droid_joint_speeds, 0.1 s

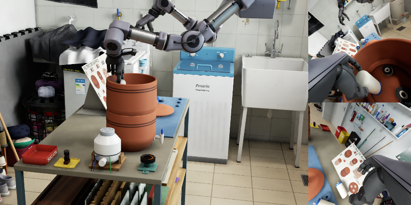R joints 18 26 112 37 -90 -6, 531 -350 385, 0 -1 -100, 94 34 -1, 67, tips 15 6 124, 24 87 126, 5 87 125, -11 40 66, -27 38 59. L joints 42 14 62 49 -103 -84, 585 293 292, 0 0 -100, -6 100 0, 28, tips 16 -16 124, 23 -74 126, 5 -45 63, -12 -43 55, -28 -41 51. Torso joints 743. Base. Camera 345 2094 754, 5 -96 -29, -100 -5 2

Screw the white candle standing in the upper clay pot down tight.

[-0.02, 0.00, 0.01, 0.00, 0.00, 0.01, 0.31, 0.000, 0.000, 0.000, 0.000, 0.000, 0.000, 0.000, 0.000, 0.000, 0.000, 0.000, 0.000, 0.000, 0.000, 0.000, 0.03, 0.01, -0.08, 0.02, -0.08, -0.23, 0.86, 0.000, 0.000, 0.000, 0.000, 0.000, 0.000, 0.000, 0.000, 0.000, 0.000, 0.000, 0.000, 0.000, 0.000, 0.000, 0.000, 0.000, 0.000, 0.00]
